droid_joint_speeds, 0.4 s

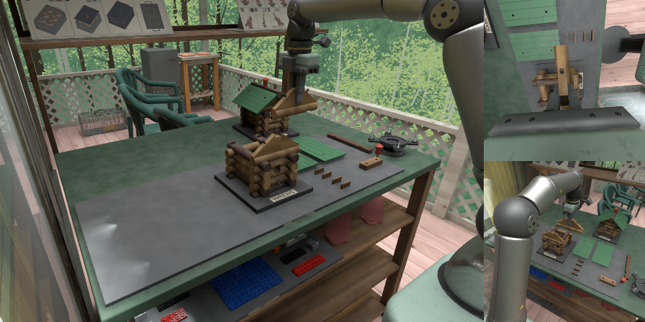R joints -12 23 -12 73 5 85 90, 580 37 278, 0 0 -100, -100 0 0, 14. Torso joints 473. Camera -55 643 504, 75 -50 -44, -55 -83 0

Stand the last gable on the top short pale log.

[-0.10, 0.58, 0.06, -0.84, 0.07, 0.26, 0.24, 0.94, 0.000]
